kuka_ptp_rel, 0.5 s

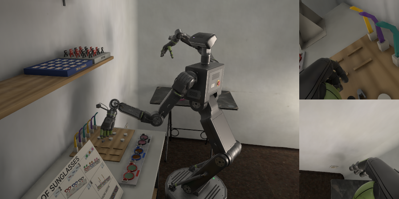R joints 118 43 -77 100 -95 98 -124, 482 -178 452, 0 0 -100, 100 0 0, 96, tips 15 -12 123, 21 106 124, 4 106 125, -13 107 122, -28 104 102. L joints 21 26 36 82 -28 -97 72, 352 662 45, 12 7 -99, 50 -87 0, 17, tips 17 -25 106, 17 -69 108, 6 -44 74, -10 -40 66, -22 -39 59. Torso joints 453. Base. Camera -700 1477 782, 60 -72 -34, -77 -64 1

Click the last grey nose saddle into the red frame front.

L: PTP_REL {A1 2.15, A2 0.36, A3 -1.17, A4 -3.07, A5 -0.81, A6 0.51, A7 1.25}
L: GRIP(16.3)
